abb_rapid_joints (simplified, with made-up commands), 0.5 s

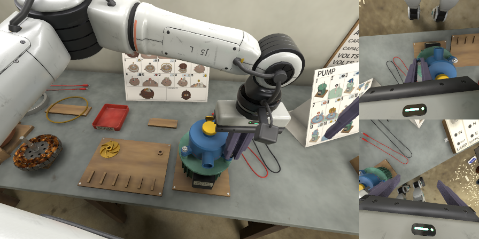R joints 107 62 -81 114 -72 108 -94, 380 -280 308, 0 0 -100, -50 -86 0, 128. L joints 103 4 -100 92 -77 81 -81, 393 -55 184, 0 0 -100, -22 98 0, 12. Torso joints 373. Base. Head 15 48. Camera 146 21 560, 65 17 -74, 26 -97 0
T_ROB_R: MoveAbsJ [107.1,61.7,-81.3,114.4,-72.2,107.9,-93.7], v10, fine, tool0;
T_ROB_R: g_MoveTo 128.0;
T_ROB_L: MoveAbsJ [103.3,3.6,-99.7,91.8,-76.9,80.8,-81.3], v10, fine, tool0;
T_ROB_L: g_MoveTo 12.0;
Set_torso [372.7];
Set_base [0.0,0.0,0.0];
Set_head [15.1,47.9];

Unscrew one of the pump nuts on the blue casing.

T_ROB_R: MoveAbsJ [107.0,61.8,-81.3,114.4,-72.2,107.9,-93.7], v10, fine, tool0;
T_ROB_L: MoveAbsJ [107.1,1.3,-104.1,89.3,-72.5,76.9,-22.6], v40, fine, tool0;
T_ROB_L: g_MoveTo 0.0;
Set_base [0.0,-0.1,0.0];
Set_head [15.3,47.8];
